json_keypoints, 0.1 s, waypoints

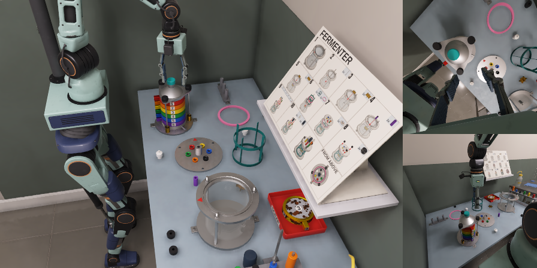R 368 -7 289, 0 0 -100, 91 -42 0, 68. Base. Camera 235 -1204 1065, 15 73 -67, 98 -20 0
{"arm": {"points": [368.1, -6.6, 408.6, 328.4, 10.9, 288.5, 408.0, -25.4, 288.8]}, "base": [0.0, 0.0, 0.000]}

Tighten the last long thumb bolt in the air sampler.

{"arm": {"points": [380.1, -9.6, 424.6, 335.9, 5.3, 304.8, 423.0, -25.3, 304.4]}, "base": [-0.3, -0.2, 0.000]}
